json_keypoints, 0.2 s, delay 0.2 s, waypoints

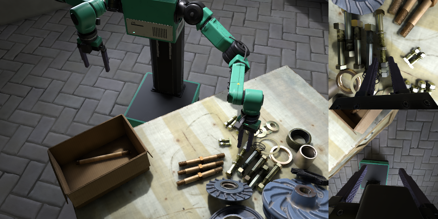R 455 -93 288, 0 0 -100, 0 -100 0, 80. L 489 528 48, 26 6 -96, -29 -95 -14, 26. Camera 1172 461 1060, -59 -23 -77, -32 95 -4
{"right": {"points": [455.0, -92.9, 407.6, 454.7, -43.0, 287.5, 454.8, -143.0, 287.7]}, "left": {"points": [458.0, 520.2, 164.1, 482.3, 506.1, 45.2, 495.8, 549.4, 51.7]}}

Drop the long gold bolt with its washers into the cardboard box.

{"right": {"points": [455.1, -92.7, 407.5, 454.9, -42.8, 287.5, 455.0, -142.8, 287.5]}, "left": {"points": [465.3, 521.8, 139.9, 488.7, 507.7, 20.8, 502.1, 551.1, 27.1]}}
